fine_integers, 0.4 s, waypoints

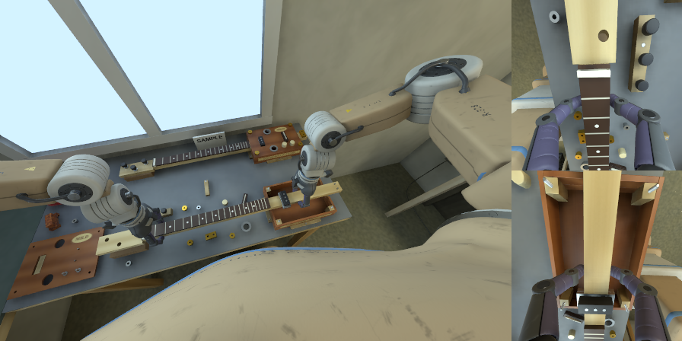R 294 -230 71, 0 0 -100, -100 -1 0, 32, tips 0 -24 145, 0 24 146. L 293 250 70, 0 0 -100, 100 1 0, 32, tips 0 23 146, 0 -25 146. Base. Head -14 57. Camera 84 -17 647, 52 -13 -84, -25 -97 0
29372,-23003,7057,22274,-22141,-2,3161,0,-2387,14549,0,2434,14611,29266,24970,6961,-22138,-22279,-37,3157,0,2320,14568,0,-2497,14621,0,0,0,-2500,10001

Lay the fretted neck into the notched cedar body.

29485,-22866,6174,22159,-22235,-14,1673,0,-266,13767,0,-569,13334,29547,25153,6151,-22220,-22202,-35,1689,0,146,13679,0,694,13287,-5,-9,-2,-2489,9997
